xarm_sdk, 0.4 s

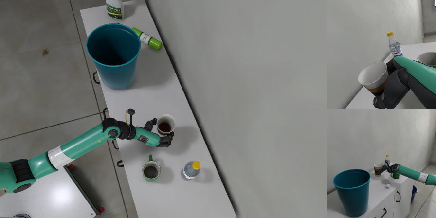R 761 -194 100, 81 8 -57, 4 -100 -7, 64, tips 21 14 153, 30 99 155, 6 98 154. Camera 434 -419 1161, 33 26 -91, 75 -65 9
arm.set_servo_cartesian([760.7, -193.6, 99.9, -172.9, -54.6, -3.3])
arm.set_gripper_position(457)
arm.move_thumb(21.3, 14.4, 153.3)
arm.move_index(29.6, 99.4, 154.8)
arm.move_middle(5.9, 98.3, 154.4)

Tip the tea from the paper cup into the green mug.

arm.set_servo_cartesian([696.0, -164.7, 125.1, -164.7, -53.7, -8.8])
arm.set_gripper_position(427)
arm.move_thumb(21.7, 17.2, 153.3)
arm.move_index(29.7, 97.9, 154.7)
arm.move_middle(5.9, 97.5, 154.2)
